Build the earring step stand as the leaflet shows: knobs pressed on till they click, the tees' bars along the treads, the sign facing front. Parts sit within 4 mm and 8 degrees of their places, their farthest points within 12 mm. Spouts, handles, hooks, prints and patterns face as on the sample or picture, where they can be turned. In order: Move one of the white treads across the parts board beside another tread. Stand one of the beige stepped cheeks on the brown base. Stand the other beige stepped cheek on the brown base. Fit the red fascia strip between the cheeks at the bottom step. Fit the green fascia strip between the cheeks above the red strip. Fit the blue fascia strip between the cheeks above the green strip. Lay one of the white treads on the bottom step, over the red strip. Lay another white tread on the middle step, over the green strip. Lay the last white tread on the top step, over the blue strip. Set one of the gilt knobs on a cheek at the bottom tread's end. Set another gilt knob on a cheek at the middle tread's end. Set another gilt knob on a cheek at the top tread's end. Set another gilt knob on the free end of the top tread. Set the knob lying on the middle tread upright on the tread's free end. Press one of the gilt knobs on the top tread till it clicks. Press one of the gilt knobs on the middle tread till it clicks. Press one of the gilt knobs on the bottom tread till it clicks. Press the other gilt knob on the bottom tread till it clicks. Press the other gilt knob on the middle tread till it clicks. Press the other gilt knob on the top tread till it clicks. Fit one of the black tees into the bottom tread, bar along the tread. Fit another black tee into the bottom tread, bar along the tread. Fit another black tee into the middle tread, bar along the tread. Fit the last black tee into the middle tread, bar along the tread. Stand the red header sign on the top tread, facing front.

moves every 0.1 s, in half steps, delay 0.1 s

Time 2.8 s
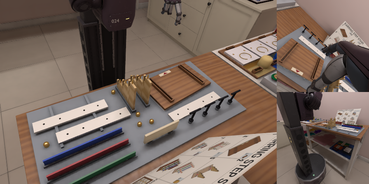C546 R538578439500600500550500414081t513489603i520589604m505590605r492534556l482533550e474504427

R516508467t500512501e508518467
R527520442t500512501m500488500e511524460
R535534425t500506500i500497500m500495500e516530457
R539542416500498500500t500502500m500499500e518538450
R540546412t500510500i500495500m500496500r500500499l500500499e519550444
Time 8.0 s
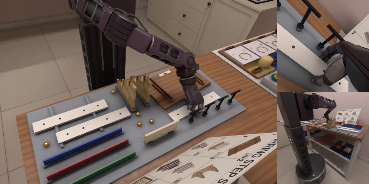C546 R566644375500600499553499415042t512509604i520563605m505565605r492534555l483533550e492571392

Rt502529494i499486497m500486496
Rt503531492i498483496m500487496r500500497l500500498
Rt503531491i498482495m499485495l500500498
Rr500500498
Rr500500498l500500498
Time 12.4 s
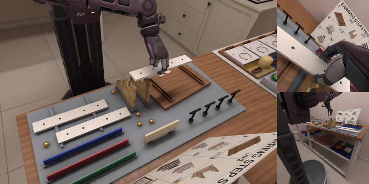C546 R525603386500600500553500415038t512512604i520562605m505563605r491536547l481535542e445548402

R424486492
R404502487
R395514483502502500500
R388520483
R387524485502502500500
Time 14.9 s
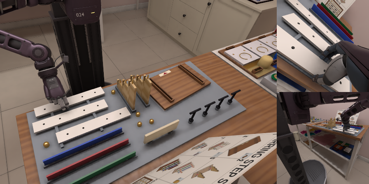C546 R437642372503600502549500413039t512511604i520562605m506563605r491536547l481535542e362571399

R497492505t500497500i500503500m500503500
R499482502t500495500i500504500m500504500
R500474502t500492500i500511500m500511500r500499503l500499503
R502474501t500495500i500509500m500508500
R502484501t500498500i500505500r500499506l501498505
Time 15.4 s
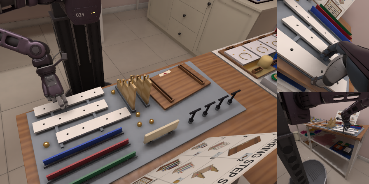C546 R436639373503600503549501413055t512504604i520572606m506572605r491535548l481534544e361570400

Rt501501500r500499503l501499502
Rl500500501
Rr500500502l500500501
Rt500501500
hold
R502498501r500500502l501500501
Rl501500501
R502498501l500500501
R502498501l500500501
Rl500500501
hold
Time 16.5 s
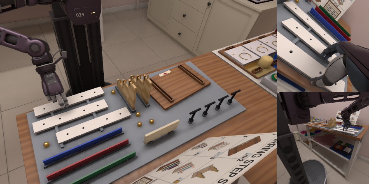C546 R437637373503600503549501413057t513505604i520574606m506574605r491534555l482533549e361570400

hold
Rt500496500i499504500m499502500r500499504l501500501
Rt500491500i499510500m499508501r500499520l501498512
Rt500487499i498513499m498513500r498519541l499508532
Rt500489499i498510499m499513500r497549541l495535539
Rt500493499i499505499r498550524l493556521
Rr500532506l494545503
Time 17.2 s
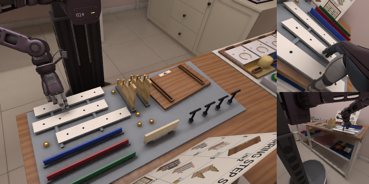C546 R437637373503600503549501413081t513492604i518588605m504586606r490552598l481542584e361570400

Rr501515498l499520495
Rr500509499l501506497
Rl501503498 B500500504
B502500516
B506499532
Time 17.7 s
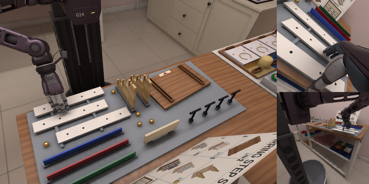C546 R437637373503600503549501413081t513489603i518589604m504590606r489590603l477587586e361570400

B509499548
B511498559
B512498566
B513498569
B513498566
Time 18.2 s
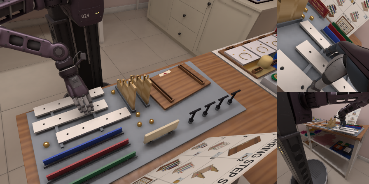C546 R462637372503600503564501423081t513489603i518589604m504590606r489591603l477588586e382570385

B511498559
B509499548
B506499532
B503499515
hold
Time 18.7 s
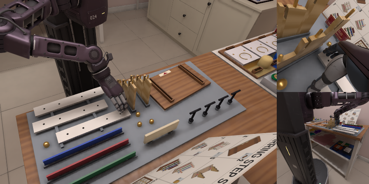C546 R490637375502600504578501438081t513489603i518589604m504590606r489591603l477588586e408570373

hold
hold
hold
R500484506
R495466512
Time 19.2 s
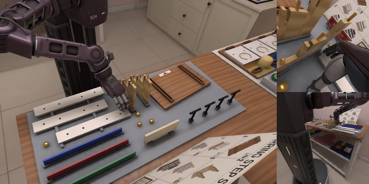C546 R490637376502600504579501438081t513489603i518589604m504590606r489591603l477588586e409570372

R492446517
R489434521
R489428521
R489432521
R492446517
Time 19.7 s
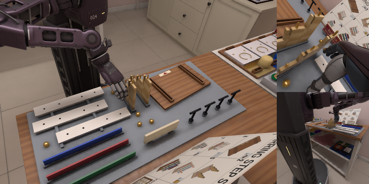C546 R488623380502600503579501438081t513489603i518589604m504590605r489591603l477588586e404566374

R495462514
R498480509
hold
hold
hold
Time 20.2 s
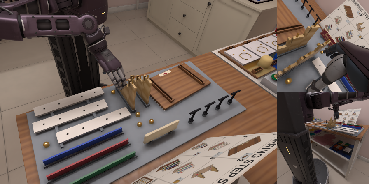C546 R486615382502600504579501438081t513489603i518589604m504590605r489591603l477588586e402564374

hold
R500484506
R497466511
R492446517
R491434521e491476506
R489428521e489472507
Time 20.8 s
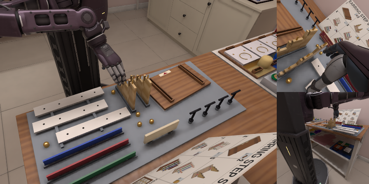C546 R485608384502600504578501438081t513489603i518589604m504590605r489591603l477588586e401562375

R489432521
R492446518
R495462514
R500480506
hold
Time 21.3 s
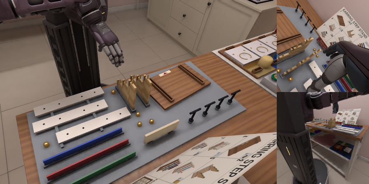C546 R483593388502600503579501438081t513489603i518589604m504590605r489591603l477588586e400556376

hold
R500500502
hold
R501500506502500500500e497494503
R506504515508498498500
R509506527518496498500
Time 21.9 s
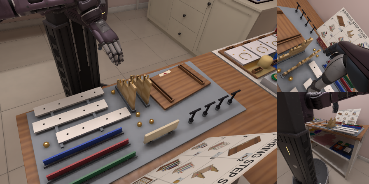C546 R483592389502600504579501438081t513489603i518589604m504590605r489591603l477588586e400555376

R512508540528494495500
R518508553537494493500
R521506567547494490500e500502500
R523498577557496488500e498500500
R527484582566500485500e500502500
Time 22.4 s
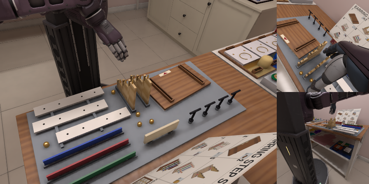C546 R486594401506595532582513444081t513489603i518589604m504590605r489591603l477588586e401556376

R531470583576506483500e500508498
R536456578584512483500e501510498
R539440566593520483500e500510498
R543426549599530483500e500508500
R548418525602538487500e502506500
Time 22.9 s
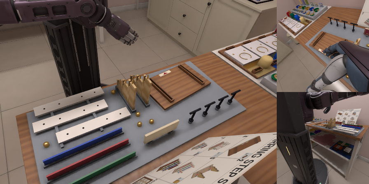C546 R495584423523550584582537456081t513489603i518589604m504590605r489591603l477588586e402557376

R551416497607544490500e501506498
R551420466612550492500
R549432434617556497500
R548450405627562505500
R547474391631560514500
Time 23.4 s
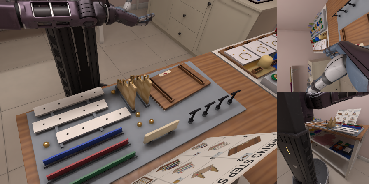C546 R509560418559462571571566476081t513489603i518589604m504590605r489591603l477588586e403558375

R545498400629550519500e529504493
R546518420625538522500e536510489
R543532440619530523500e539504490
R537542458617528524500e541504492
R529552474612528525500e539510492
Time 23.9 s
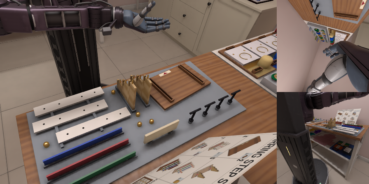C546 R522559391581447476558573536081t513489603i518589604m504590605r489591603l477588586e411558373

R523562484608530526500e542514494
R513568493602532528500e538510496
R502572501596534529500e530510497
R491576506589538533500e528514497
R480576509581542535500
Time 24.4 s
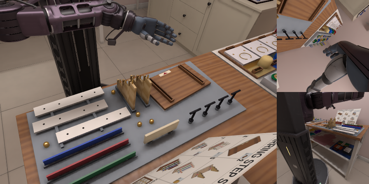C546 R526578385571516432562531572081t513489603i518589604m504590605r489591603l477588586e421561371

R470572514571542536500
R467564517558540535500
R468552519547534531500
R468542519538530529500e512512499
R473530517529524524500e508512498
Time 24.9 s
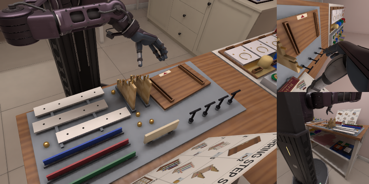C546 R518598388532574440581512558081t513489603i518589604m504590605r489591603l477588586e427563371

R481520513520516515500
R490510509511510510500
hold
hold
hold
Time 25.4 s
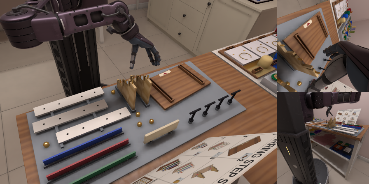C546 R513604391514586450586514548081t513489603i518589604m504590605r489591603l477588586e428564371

R500506502t500510501i500490501m500489500r500489500l500492504
R499512504t500512501i500488501m500488500r500487500l500491505
R499514504t500514500i500487500m500489499
R500514502502500500500t500512500i500489500m499489500r500490499l500490503
R500516502t500513500i500488500m499488500r500489500l501490502
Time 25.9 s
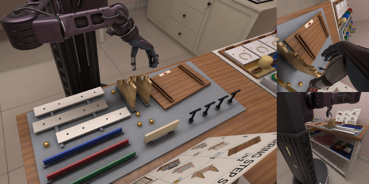C546 R513606391514586450586514549060t513503604i518575605m504577605r489578603l476579590e428565371

R500520502t500514500i500488500m500488500r500489500l500488501
R500524502t500512500i500489500m500488500r500488500l500488500
R500528502t500505500i500497500m500498500r500492500l500493500
R499532502t502522494i500488497m500494498r500493500l500495500
R499532502t500504499i500496499m500498499
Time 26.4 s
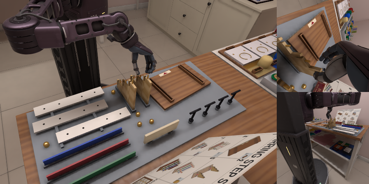C546 R513613391514586451586514549029t513520604i518560605m503562605r489561602l477562592e428569371

R501528504t502520493i499487497m500491498
R501526504t499491502i500504501m500498501
R500524502t499490503
R499522502
R500520502i500502501
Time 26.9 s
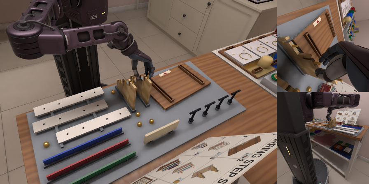C546 R513620391514586451586514549020t513524604i517557605m503557605r489558602l477560592e428573371

R500520502
R500518502
R500514502
R500512502
R499512504
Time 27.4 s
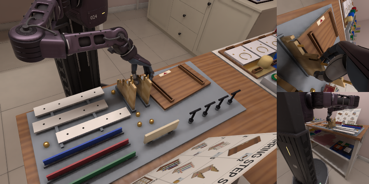C546 R513625391514586451586514549024t512521605i517557605m503557605r489558602l477560592e428575371

R500510502
R500510502
hold
hold
hold
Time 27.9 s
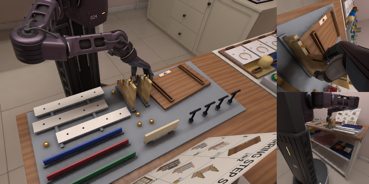C546 R513627391514586451586514549024t512521605i517557605m503557605r489558602l477560592e429577371

Rt502515499i500488499r500488500
Rt503520497i500481494
Ri500482493
Rt502514496i499484492
Rt502522491i498480488
Rt502523491
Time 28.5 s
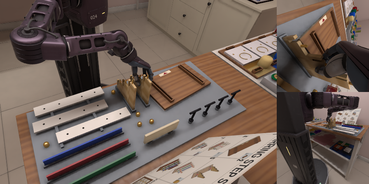C546 R513627391514586451586514549008t515531605i519547603m503557605r489547603l477560592e429577371

hold
Rr501499499
Rr501498498
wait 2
R500478502500498500500
R506458507
R532444519e535468501
R563442536498496500500
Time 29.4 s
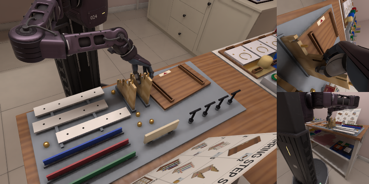C546 R513623391514586451586514549008t514532605i518546603m503557605r490546601l477560592e429575371

R586456546498494500500
R598472552500494498500
R601484555500494498500
R601490555500494498500e601490540
R601494557
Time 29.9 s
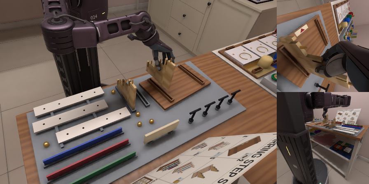C546 R535614403516586451584514553008t514531605i518546603m503557605r490547601l477560592e453570376

R601496555500496498500
R603500556500494498500
R601502555500494500500
R598504554500494498500
R589508550500494498500
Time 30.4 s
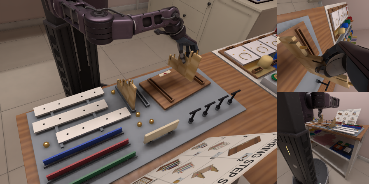C546 R562613417518586452581514556008t514531605i518546603m503557605r490547601l477560592e478569392

R565514535
R539518523
R515514509
hold
hold
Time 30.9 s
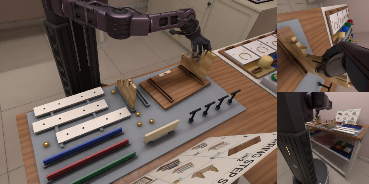C546 R577617425520586453580514558008t514531605i518546603m503557605r490547601l477560592e489573405

hold
R500498502
hold
R499500504496502499500
R499502504493506498500e505490505
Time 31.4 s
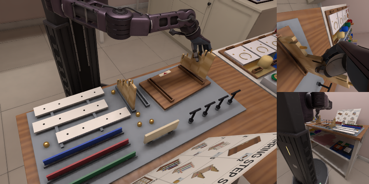C546 R577617425520586453580514558008t514531605i518546603m503557605r490547601l477560592e489573405

R499502504491510498500
R499502504489510499500
R499504504489508499500
R501502504491506498500
hold
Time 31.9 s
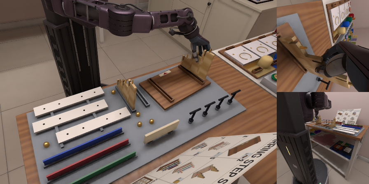C546 R577618425517581444584517551008t514531605i518546603m503557605r490547601l477560592e491571407

R499500502500502498500
R498504500
R498510500
R499510502
R499508504
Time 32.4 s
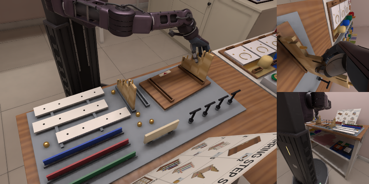C546 R577619425517581443585516550008t514531605i518546603m503557605r490547601l477560592e491572408

R495506505
R496504507
R497508503503500503500
R500514500505500505500
R502520500505500505500
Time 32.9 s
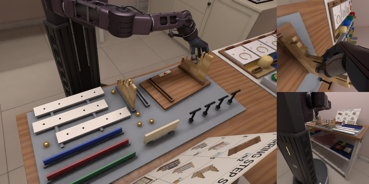C546 R577621425516581444585517550008t513531605i518546603m503557605r490547601l477560592e491573408

R502524500
R497520505496500499500
R492512510490500494500
R494506510
R496506507
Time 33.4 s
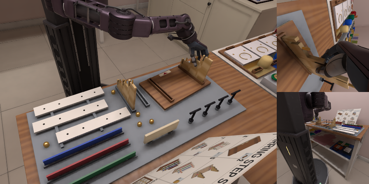C546 R577624425518580442586517549008t512531605i517545602m503557605r490546601l477560592e491575408

hold
hold
R500500500505500505500t502512496i499490495r500500501
R503492497511498510500t501500500i500499500r500500501
R503474497t500498500i501502500m500502500r500502500l500502500
R501452498504500501500t500496500i501504500m500505500r500504499l500505500
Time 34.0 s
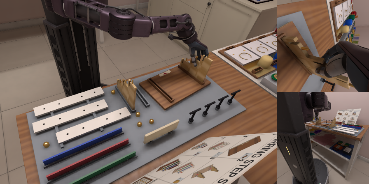C546 R577624425515582445585518550009t512530605i516546602m503557605r490547602l477560592e491575409

R498424500t499490499i500508501m500506500r500509500l500506500e497452497
R496404499t500491499i500510502m500501500r500509500l500501500
R491392496t500495499i500506502m500496500l500496500
R486388495r500503500l500495500
R482390492502502500500i500501501
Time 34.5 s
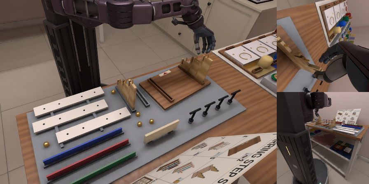C546 R576603424515584447585517550026t512520605i518556604m503561605r490557602l476563592e490563408

R477392489t500501500
R465396484e472432486
R453404477e457424478
R434422467502502500500e441430461
R419446459e426452444
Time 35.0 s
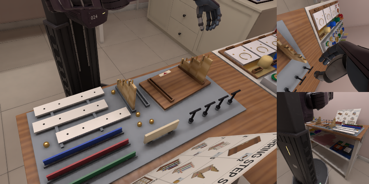C546 R569576420515584448585516550024t512521604i518557605m503558605r490558602l476560592e483546404

R409480451e419478432
R405510450e416502428
R408534453e414518431
R413550456502502501500e418528438
R415560458e417536443
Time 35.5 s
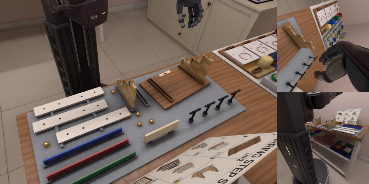C546 R545572408515584448586515550024t512521604i518557605m503558605r490558602l476560592e462542387

R417564459e417540451
R420566460e417540459
R420568460
R422568462
R424572461502500500500
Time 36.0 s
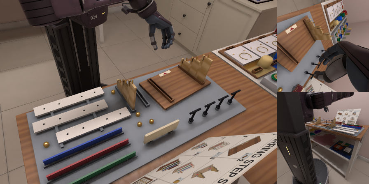C546 R524589396515585449586515549024t512521604i518557605m503558605r490558602l476560592e440552375

R427574463
R429578464502502501500
R436582469
R444586473
R463580483
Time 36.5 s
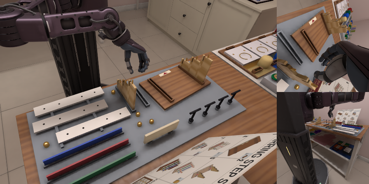C546 R504609386514586450586514549024t512521604i518557605m503558605r490558602l476560592e417565371

R479570491
R491558498
R498542500
R500524502
hold
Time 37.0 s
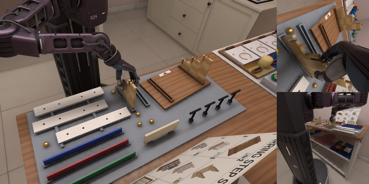C546 R499627383514586450586514549024t512521604i518557605m503558605r490558602l476560592e411573372

hold
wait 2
Rt501506500i500494500r500494500
Rt503520497i500481494r500489500
Ri499481494
Ri499484493r500494500
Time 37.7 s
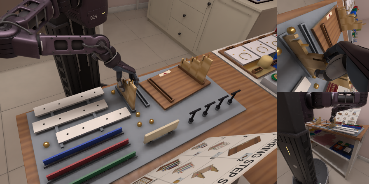C546 R499628383514586451586514549013t513528604i518550604m503558605r490552602l476560592e412574372

Rt502519494i498481490
Rt503528489i499481489
Rt504536483
Rt505538479
Rt505535480i498479488r500498499
